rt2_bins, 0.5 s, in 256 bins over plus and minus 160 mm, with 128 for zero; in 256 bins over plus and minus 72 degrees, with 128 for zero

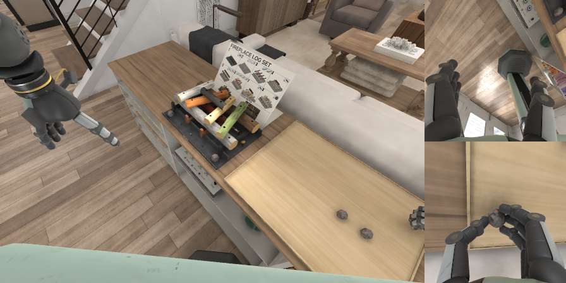R 342 -710 52, 18 10 -98, 49 86 17, 27, tips 0 -20 144, 23 16 145, 0 25 147, -23 14 145. L 376 341 382, 0 0 -100, 0 -100 0, 126, tips 0 76 145, 23 -74 147, 0 -74 147, -23 -74 147. Base. Camera 127 4 733, 60 5 -80, 8 -100 0

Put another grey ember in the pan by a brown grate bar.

0 136 200 157 128 128 128 230 128 128 128 128 128 128 128 128 128 128 128 128 128 128 128 128 128 128 0 128 128 128 128 128 128 128 128 128 128 128 128 128 128 128
